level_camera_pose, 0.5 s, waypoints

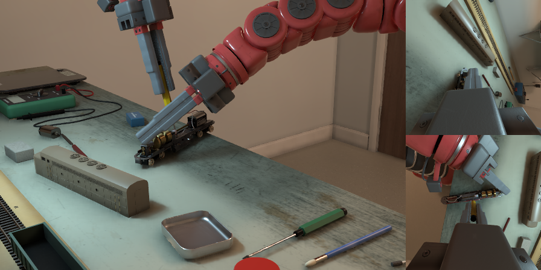R -69 187 802, 21 97 -13, -71 6 -70, 10. L -91 240 711, -78 57 -27, -61 -78 11, 0. Camera 1140, -1 32 95, 100 3 0
R483547450521597487429506430010 L477560428422557473439422511000

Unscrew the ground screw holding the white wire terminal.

R483546450521597487429506430001 L478561428423557473438422511000
